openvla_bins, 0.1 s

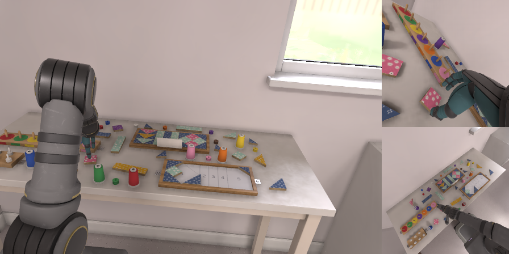R -356 83 926, -7 89 46, -23 -46 86, 50, tips 13 8 105, 20 71 105, 5 71 105. Base. Camera 567, 7 -89 -46

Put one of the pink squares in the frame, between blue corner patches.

128 128 128 128 128 128 160 128 128 128 128 128 128 128 128 128 128 128 128
